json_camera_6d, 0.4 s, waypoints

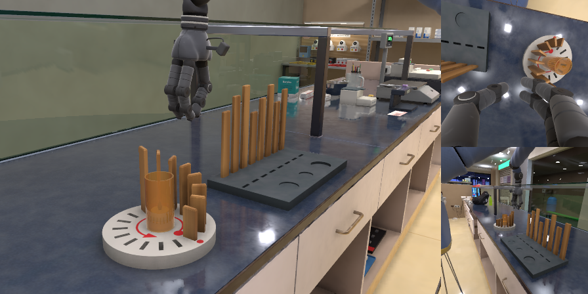R -69 -87 929, -7 96 26, -50 19 -85, 22, tips 0 -23 177, 15 21 178, -15 21 178. Base. Camera 423, 2 -96 -28
{"arm": {"position": [-0.069, -0.087, 0.929], "rotation": [0.864, 0.185, -0.468, -0.498, 0.191, -0.846], "gripper": 0.022, "thumb": [0.000, -0.023, 0.177], "index": [0.015, 0.021, 0.178], "middle": [-0.015, 0.021, 0.178]}, "base": [0.000, 0.000, 0.000]}

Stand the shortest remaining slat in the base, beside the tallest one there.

{"arm": {"position": [0.018, -0.128, 1.007], "rotation": [0.995, 0.057, -0.078, -0.089, 0.232, -0.969], "gripper": 0.022, "thumb": [0.000, -0.023, 0.177], "index": [0.015, 0.022, 0.178], "middle": [-0.015, 0.021, 0.178]}, "base": [0.000, 0.000, 0.000]}
